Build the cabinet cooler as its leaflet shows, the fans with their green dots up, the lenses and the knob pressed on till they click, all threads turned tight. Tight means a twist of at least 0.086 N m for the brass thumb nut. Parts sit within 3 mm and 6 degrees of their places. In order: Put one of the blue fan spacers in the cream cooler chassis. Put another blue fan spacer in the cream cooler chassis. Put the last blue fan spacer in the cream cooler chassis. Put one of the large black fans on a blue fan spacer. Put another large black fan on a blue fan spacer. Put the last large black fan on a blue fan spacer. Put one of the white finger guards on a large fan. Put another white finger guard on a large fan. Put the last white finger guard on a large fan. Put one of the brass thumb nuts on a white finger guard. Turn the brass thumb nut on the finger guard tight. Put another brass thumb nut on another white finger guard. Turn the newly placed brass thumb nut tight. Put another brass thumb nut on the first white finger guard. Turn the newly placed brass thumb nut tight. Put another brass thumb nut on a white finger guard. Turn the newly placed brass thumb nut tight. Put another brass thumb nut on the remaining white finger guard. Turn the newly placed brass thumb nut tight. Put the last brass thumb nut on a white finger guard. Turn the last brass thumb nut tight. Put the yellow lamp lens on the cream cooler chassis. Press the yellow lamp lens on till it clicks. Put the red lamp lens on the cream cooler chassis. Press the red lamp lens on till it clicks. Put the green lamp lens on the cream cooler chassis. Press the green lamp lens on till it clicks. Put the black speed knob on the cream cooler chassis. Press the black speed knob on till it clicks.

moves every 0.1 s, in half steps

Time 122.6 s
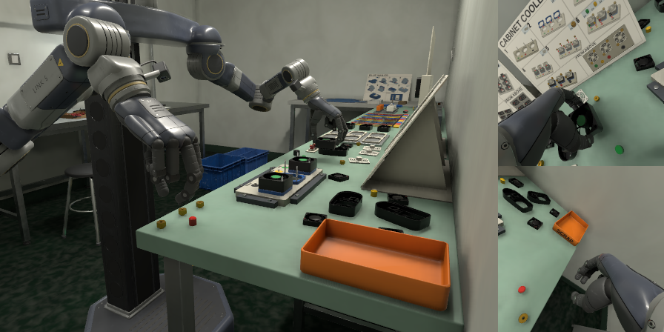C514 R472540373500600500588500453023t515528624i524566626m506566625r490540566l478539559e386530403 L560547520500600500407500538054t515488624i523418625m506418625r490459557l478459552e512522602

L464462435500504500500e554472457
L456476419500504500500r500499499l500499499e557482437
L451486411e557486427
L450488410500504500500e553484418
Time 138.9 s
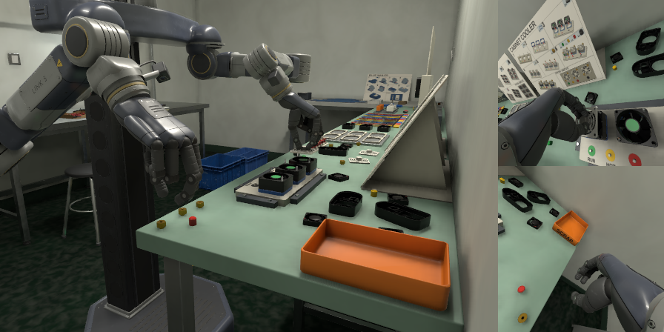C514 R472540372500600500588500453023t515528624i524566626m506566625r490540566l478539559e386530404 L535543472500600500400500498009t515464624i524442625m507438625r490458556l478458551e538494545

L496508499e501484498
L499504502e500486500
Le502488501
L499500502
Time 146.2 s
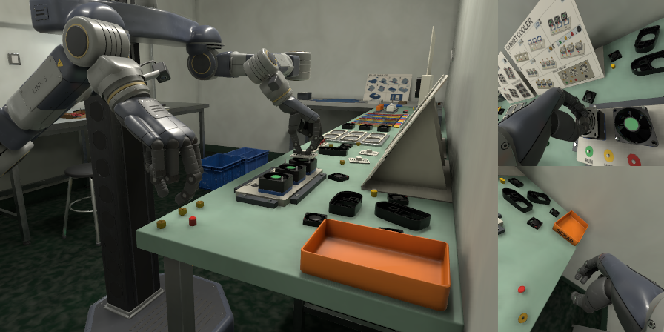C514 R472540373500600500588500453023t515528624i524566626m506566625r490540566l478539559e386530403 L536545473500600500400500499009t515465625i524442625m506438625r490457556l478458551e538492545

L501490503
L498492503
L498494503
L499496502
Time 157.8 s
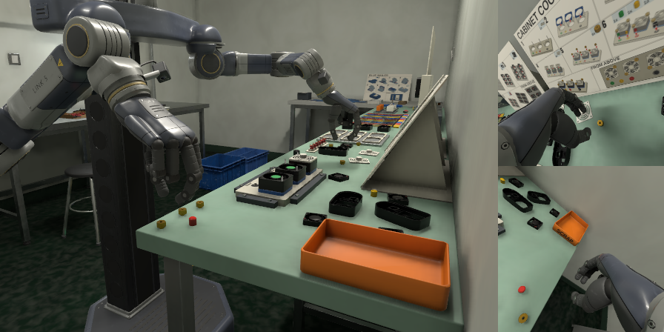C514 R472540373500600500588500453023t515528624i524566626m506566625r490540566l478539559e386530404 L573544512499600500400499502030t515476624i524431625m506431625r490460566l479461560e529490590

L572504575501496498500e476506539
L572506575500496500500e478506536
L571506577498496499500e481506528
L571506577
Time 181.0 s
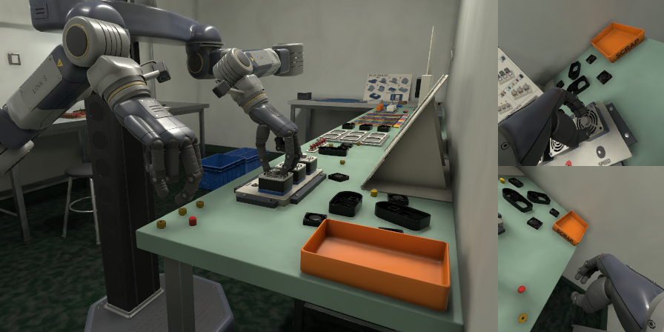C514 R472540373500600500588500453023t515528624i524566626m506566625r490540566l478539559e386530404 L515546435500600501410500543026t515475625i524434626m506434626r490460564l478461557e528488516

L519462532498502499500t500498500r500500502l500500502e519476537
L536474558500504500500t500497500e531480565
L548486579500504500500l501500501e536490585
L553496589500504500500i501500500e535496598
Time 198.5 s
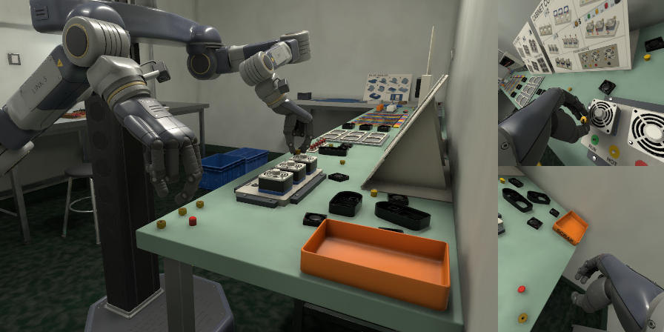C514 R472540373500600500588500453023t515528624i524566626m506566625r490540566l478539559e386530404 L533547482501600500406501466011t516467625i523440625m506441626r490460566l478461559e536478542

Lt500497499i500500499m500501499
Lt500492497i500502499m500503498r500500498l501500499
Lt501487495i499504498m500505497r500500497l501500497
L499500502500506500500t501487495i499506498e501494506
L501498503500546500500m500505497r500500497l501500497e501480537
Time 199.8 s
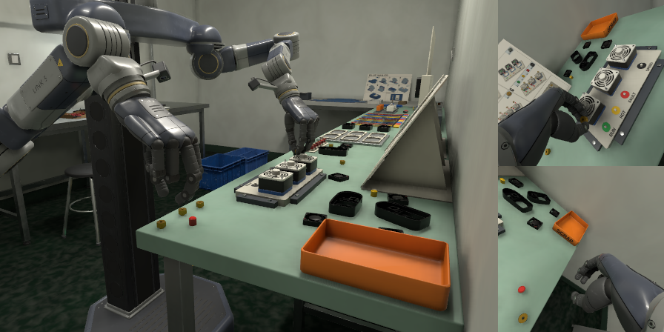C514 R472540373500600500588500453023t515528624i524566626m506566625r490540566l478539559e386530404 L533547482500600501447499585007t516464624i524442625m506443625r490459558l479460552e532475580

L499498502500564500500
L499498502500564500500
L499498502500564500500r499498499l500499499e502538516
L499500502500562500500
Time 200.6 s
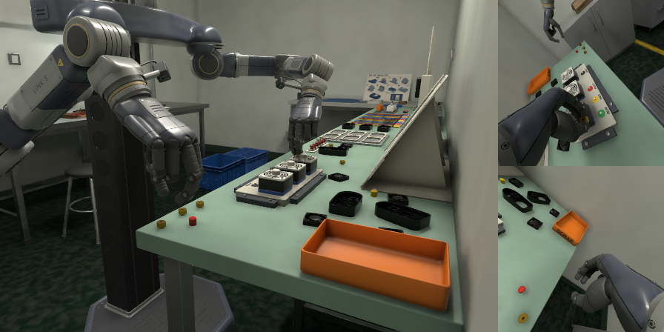C514 R472540373500600500588500453023t515528624i524566626m506566625r490540566l478539559e386530404 L533547482500600500549499587007t516464624i524441625m506443625r490457556l478458551e534493578

L499500502500606500500e524516405
L499500502500610500500
L497498501501610498500e511494387
L497498501501610498500
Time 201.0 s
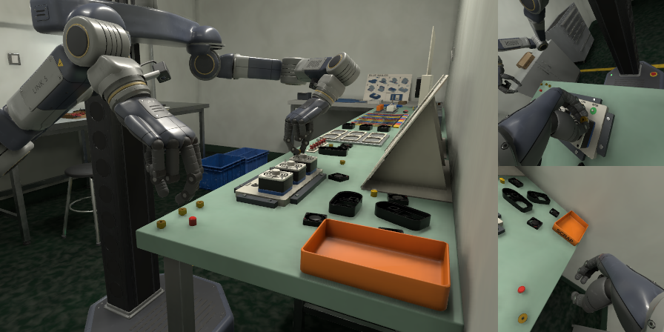C514 R472540373500600500588500453023t515528624i524566626m506566625r490540566l478539559e386530403 L534547482500600500597500523007t516464624i524442625m506443625r490457556l478458551e538496557

L499498502501604498500e496480396
L498498503502568501500
hold
L499498504501504498500
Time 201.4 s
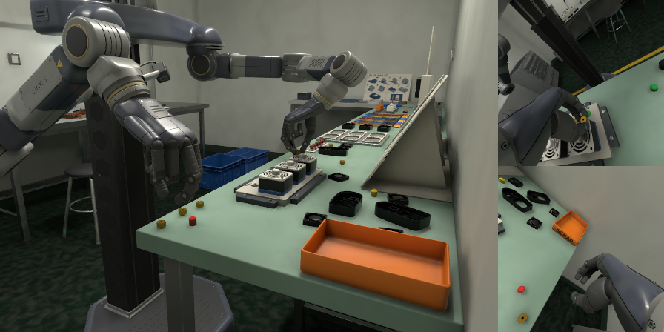C514 R472540372500600500588500453023t515528624i524566626m506566625r490540566l478539559e386530403 L533547481499600500596501473006t516464624i524441625m506443625r490457556l478458551e537493543

hold
Lt499490496m500504498
Lt500496499i500502499m500501499
Lt500501500i500499500m500499500
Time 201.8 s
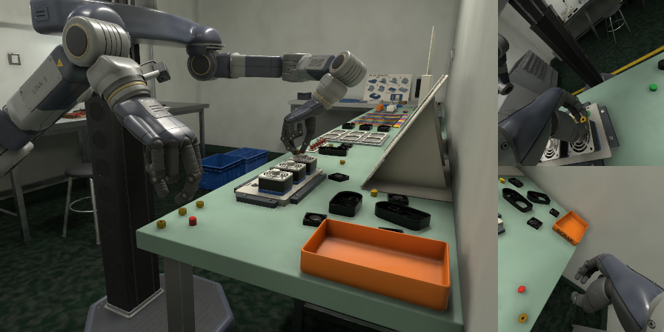C514 R472540373500600500588500453023t515528624i524566626m506566625r490540566l478539559e386530403 L533547481500600500596500472007t516464624i524441625m506443625r490457556l478458551e537493542

Lt501502500i500498500m500498500
Lt500503500i500497500m500497500
Li500497500
Lt500502500i500498500m500498500
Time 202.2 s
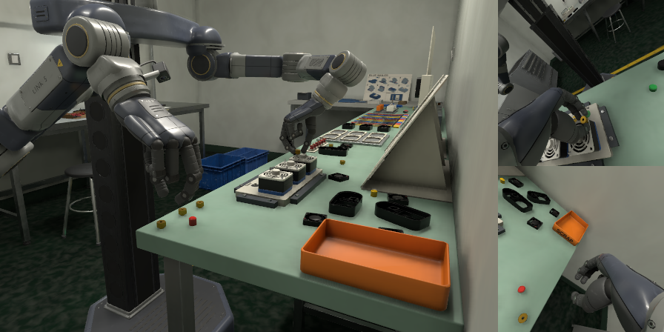C514 R472540373500600500588500453023t515528624i524566626m506566625r490540566l478539559e386530403 L533547482500600500596500472014t516467624i524438625m506439625r490457556l478458551e537493542

Li500501500
L499500502500494500500i500501500
L498500503498458499500
L499500504498416499500m500499500r500501502l500501501e507510579
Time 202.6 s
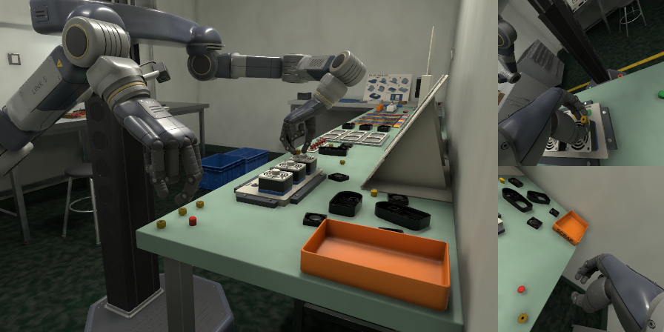C514 R472540372500600500588500453023t515528624i524566626m506566625r490540566l478539559e386530403 L533547481501600500600499495014t516468624i524438625m506439625r490457556l478458551e538494546

L501500506500396500500t500501500i500499500r501503504l501503503
L499498504500390500500t499501500r500502506l501502505e494508609
L496498502497390501500
L496498502497390501500r500500504l500500503e479490606
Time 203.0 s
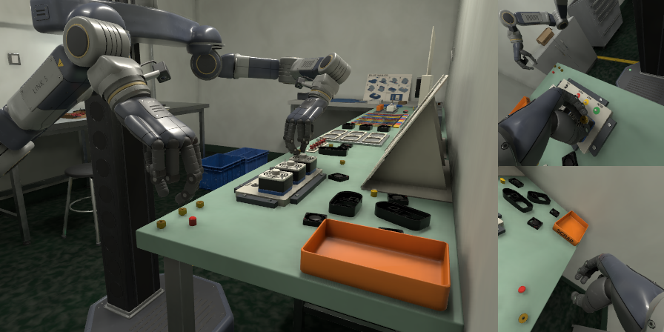C514 R472540373500600500588500453023t515528624i524566626m506566625r490540566l478539559e386530404 L533547482501600501572499570016t515469624i524438625m506438625r490459562l478460555e537496569

L498498503497394501500m501499500r500501503l500500503
L498498503498400499500r500501503l501501502e478440565
L499500502498412499500r500500502l501500502e481414538
L499500502498428499500r500500502l500500502
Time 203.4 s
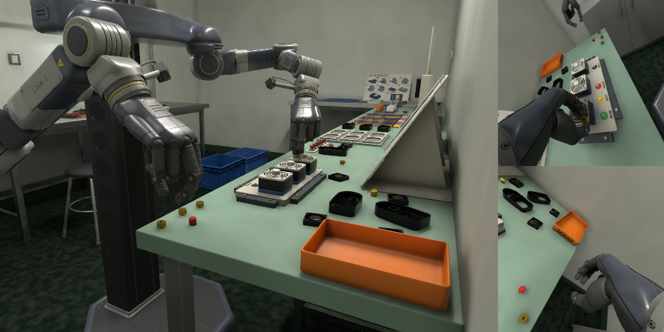C514 R472540373500600500588500453023t515528624i524566626m506566625r490540566l478539559e386530403 L533547482501600501508499600016t515469624i524438625m507437625r490460565l479461558e532483583

L496500502498436499500e490442500
L496500502499438502500l500500501e497474498
L497498501499436502500e503490492
L499498502498436499500
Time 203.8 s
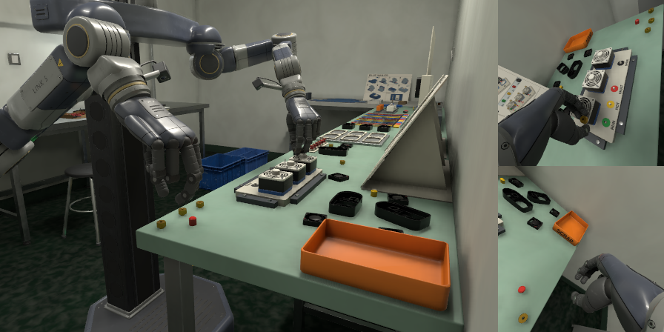C514 R472540373500600500588500453023t515528624i524566626m506566625r490540566l478539559e386530404 L533547482500600501462499592017t515469624i524438625m507437625r490460566l478461560e531475582

L499498502498434499500
L497498501500424500500
L498498499500412500500e524504422
L501498498498404499500
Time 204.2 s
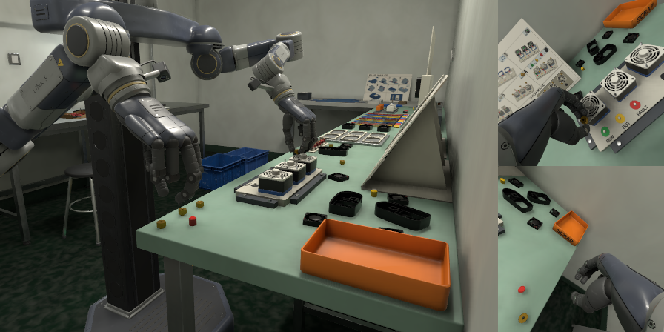C514 R472540373500600500588500453023t515528624i524566626m506566625r490540566l478539559e386530403 L533547482500600500416500554017t515469624i524438625m507437625r490460566l478461560e535475572

L500500500501396498500e520510385
L497500501500392500500e510512379
L496500502500390500500
L498500503503410499500e495508412
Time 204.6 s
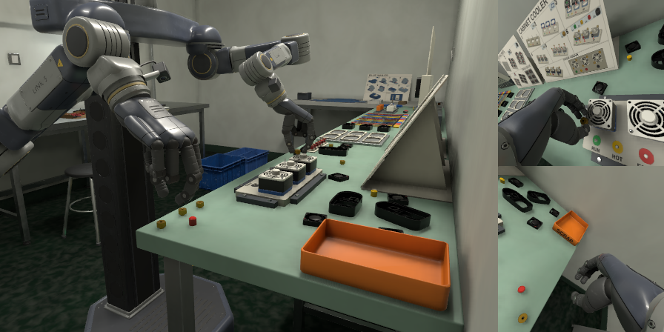C514 R472540373500600500588500453023t515528624i524566626m506566625r490540566l478539559e386530404 L533547482500600498403500478017t515469624i524438625m507437625r490460566l478461560e537479548

L498500503504454501500
L498498503
hold
Lt500496500i500504500m500505500
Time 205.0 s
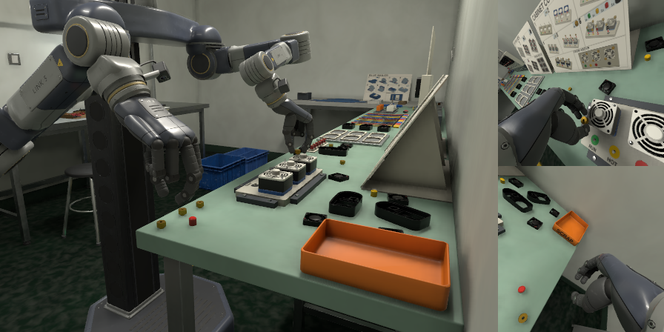C514 R472540373500600500588500453023t515528624i524566626m506566625r490540566l478539559e386530404 L533547482500600500406500466016t515469624i524438625m507437625r490460566l478461560e536478542

hold
Lt500496500i500504500m500505500
Lt500499500i499500500m500501500
Lt501494498i499502499m500502498r500500499l500500499
Lt501489496i499504498m499505497r500500497l501500497
Lt501486495i499506498m499506497
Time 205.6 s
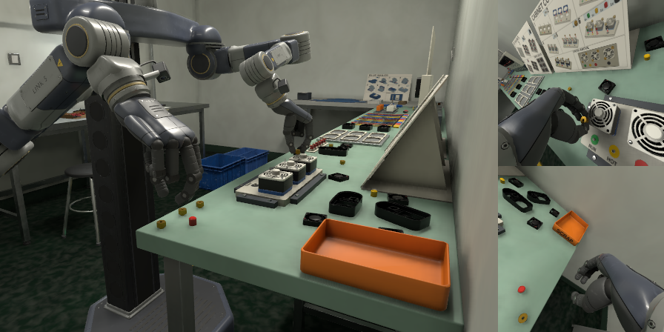C514 R472540373500600500588500453023t515528624i524566626m506566625r490540566l478539559e386530404 L533547482500600500406500466009t515465624i523441625m506442625r490460564l479461558e536478542

Lt501488496r500500497
L501498503500520500500t501488496r500500497l501499498
L501498503500564500500l501499498e503480556
L501498503500596500500r500500497l500500498
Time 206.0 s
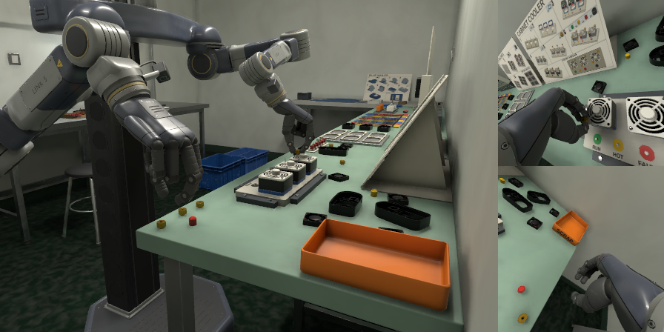C514 R472540373500600500588500453023t515528624i524566626m506566625r490540566l478539559e386530404 L533547482500600501400500498008t515465624i523441625m506443624r490460561l479460555e537476547

L501498503500608500500r500500497l500500498e497480614
L501498503497604501500e487488615
L501498503497590501500i499506498r500499497l500499498
L499498502500582500500
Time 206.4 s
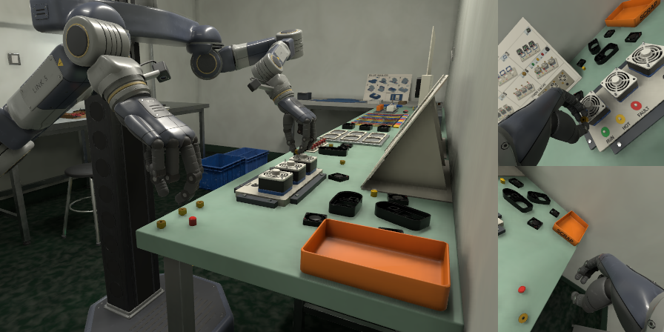C514 R472540373500600500588500453023t515528624i524566626m506566625r490540566l478539559e386530404 L533547482500600501425500566007t516465624i523441625m506443624r490460558l479460553e535474570

L499500502500576500500e484522569
L499500502499568502500i499507498r500499499l500499499
L501498503499564502500
L501498503500564500500
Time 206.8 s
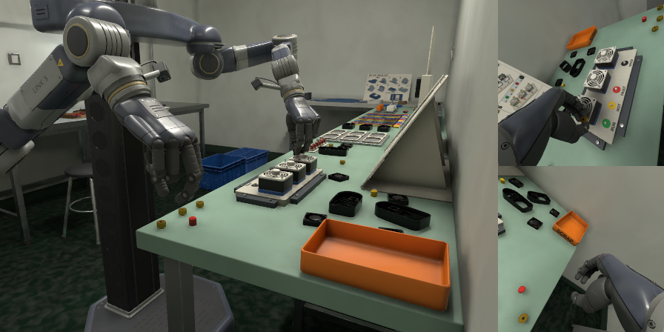C514 R472540373500600500588500453023t515528624i524566626m506566625r490540566l478539559e386530404 L533547482500600501468499595007t516464623i524441625m506443624r490459557l478459552e531476582

L499498502500564500500t498489497r499499499
L499498502500564500500e503546509
L499498502499566502500e508556496
L500498500499576502500
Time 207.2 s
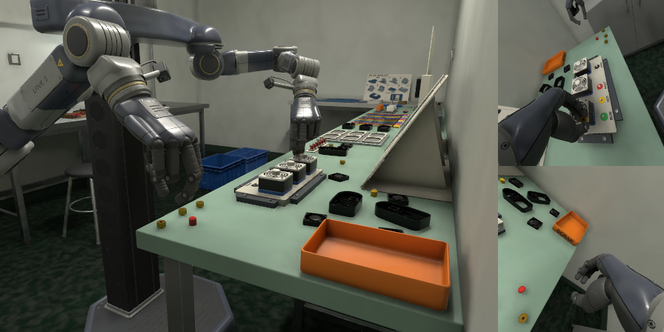C514 R472540373500600500588500453023t515528624i524566626m506566625r490540566l478539559e386530403 L533547482500600501517499599007t516464624i524441625m506443624r490458556l478458551e532485584

L500500500498586499500e517564461
L499500502498594499500
L499498502501602498500e523526416
L498500499501608498500t497490496m500504499r500499500l500500499e523506395
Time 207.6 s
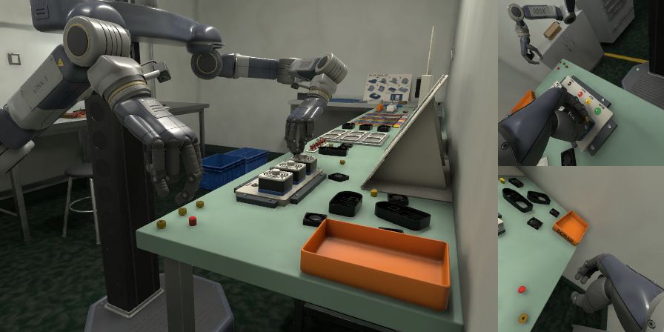C514 R472540373500600500588500453023t515528624i524566626m506566625r490540566l478539559e386530404 L533547482500600500579500561007t516464624i524441625m506443624r490458556l478458551e536496572

L498498499500612500500
L499498502500612500500e508488385
L497500501501610498500
L497498501502588497500
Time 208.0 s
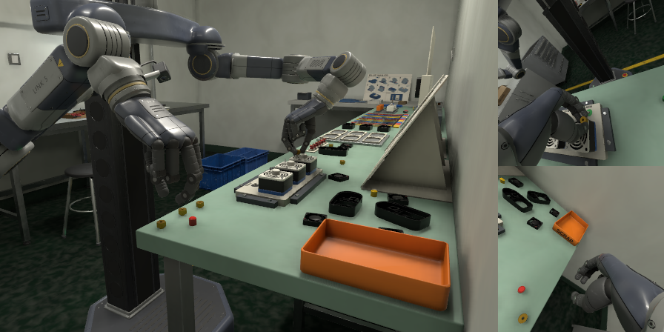C514 R472540373500600500588500453023t515528624i524566626m506566625r490540566l478539559e386530403 L533547481500600499599500484007t514465624i523442625m506443625r490457556l478458551e538495548

L499498502503544499500
L499498502501512498500
hold
Lt498493498i499504498m501501499
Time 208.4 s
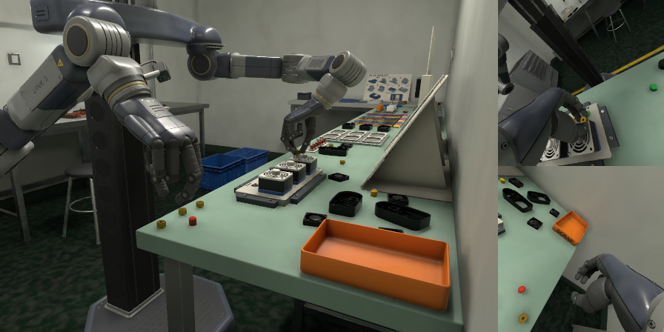C514 R472540373500600500588500453023t515528624i524566626m506566625r490540566l478539559e386530403 L533547482500600500596500473007t514464624i523442625m506443625r490457556l478458551e537494543

Lt499496499i500502499m500501500
Lt500499500i500501500m500501500
Lt500501500i500499500m499499500
Lt500502500i500498500m500498500
Lt500502500i500498500m500497500
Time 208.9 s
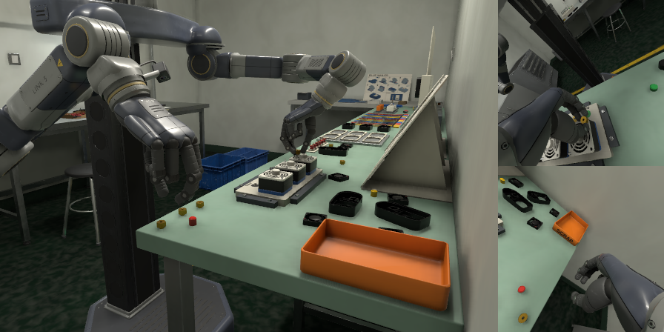C514 R472540373500600500588500453023t515528624i524566626m506566625r490540566l478539559e386530403 L533547481500600500596500473011t514467624i524439625m505441625r490457556l478458551e537494543

Lm500498500
hold
Li500499500m500498500r500501502l501501503
L499500504500480500500t501501500r500502506l500501503e503498514
L499500504500436500500m501498500r500501505l501502506
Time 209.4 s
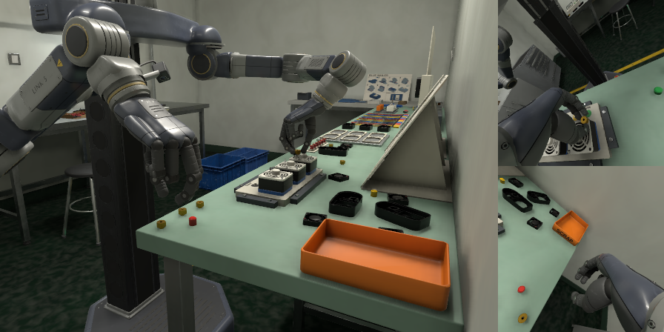C514 R472540372500600500588500453023t515528624i524566626m506566625r490540566l478539559e386530403 L533547481500600500599500485015t515468624i524438625m506438625r490459560l478460553e538494544

L501500506500402500500t501501500i500499500l500501503e505510593
L499500504498392499500t500501500r500500502
L499498504498390499500r500500502l500500502e490504611
L498498503497390501500
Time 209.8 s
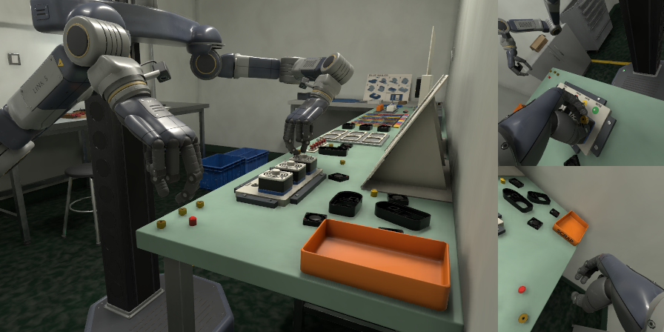C514 R472540373500600500588500453023t515528624i524566626m506566625r490540566l478539559e386530404 L534547482501600501578499563016t515469624i524437625m506438625r490459563l478461557e537495566

L498498503497392501500r500500502e477484598
L496498502497398501500r500500502l501500502e478462575
L498498503498406499500e480428551
L499500502498420499500r500501501
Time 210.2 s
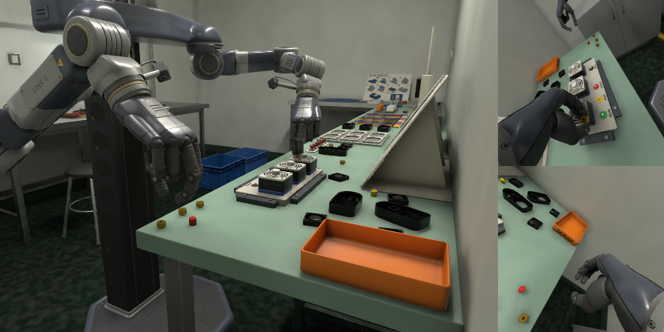C514 R472540373500600500588500453023t515528624i524566626m506566625r490540566l478539559e386530404 L533547482501600501515499599016t515469624i524437625m506438625r490459565l479461559e533486583

L497500501498432499500r500501501
L496500502498438499500e492452497
L496500502499438502500e499486497
L497498501499436502500
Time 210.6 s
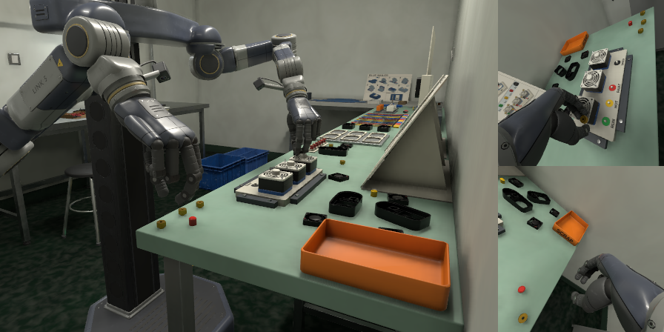C514 R472540373500600500588500453023t515528624i524566626m506566625r490540566l478539559e386530403 L533547482500600501467499594016t515469624i524437625m506438625r490460566l479461559e531476583

L497498501498436499500
L499498502498430499500
L500498500500418500500
L498498499500408500500e525510413
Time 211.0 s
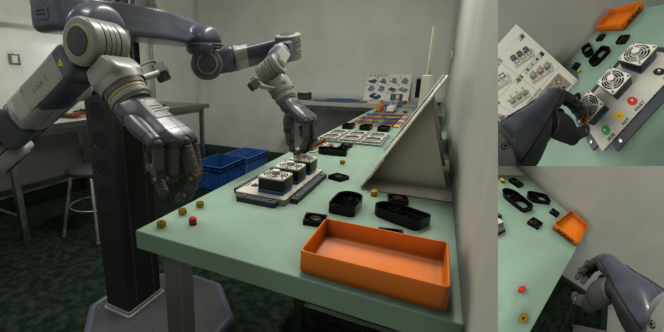C514 R472540373500600500588500453023t515528624i524566626m506566625r490540566l478539559e386530404 L533547482500600500421500562016t515469624i524437625m506438625r490460566l479461559e534475574

L498498499500400500500e521506391
L500500500501392498500
L499500502501390498500e506520381
L496500502500396500500e492500391
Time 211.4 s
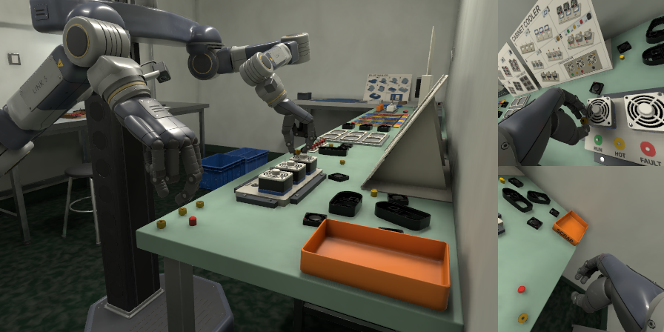C514 R472540373500600500588500453023t515528624i524566626m506566625r490540566l478539559e386530404 L533547482500600499401500486016t515469624i524437625m506438625r490460566l479461559e537478550

L496500502502432501500e489486430
L498498503503474499500
hold
Lt500498500i500503500m500503500
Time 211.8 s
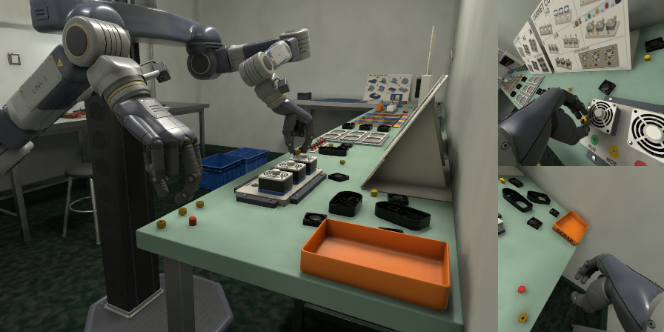C514 R472540373500600500588500453023t515528624i524566626m506566625r490540566l478539559e386530404 L533547482501600500406501466016t515469624i524437625m506438625r490460566l479461559e536477541

Lt500496500i500505500m500505500
hold
Lt500496500i500504500m500504500
Lt500498499i499501499m500501499
Lt501493498i499503499m500503498r500500498l500500499
Lt501488496i499505498m499505497r500500497l500500497
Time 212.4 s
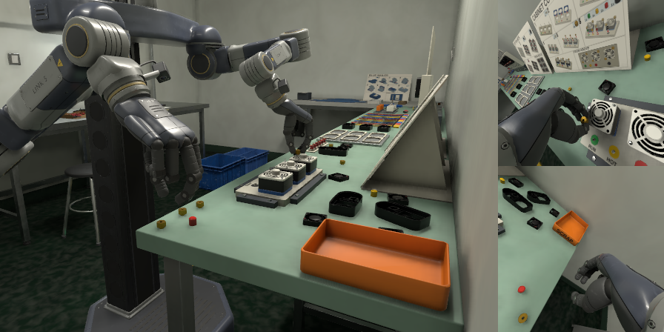C514 R472540373500600500588500453023t515528624i524566626m506566625r490540566l478539559e386530404 L533547482501600500406501466009t515466624i524442625m506442625r490460565l479461559e536476541

Lt501489497l501500497
L499500504500504500500t501492498m500504499r500500497
L501500503500542500500r500500497l501499498
L501498503499584502500l500500498e503476577
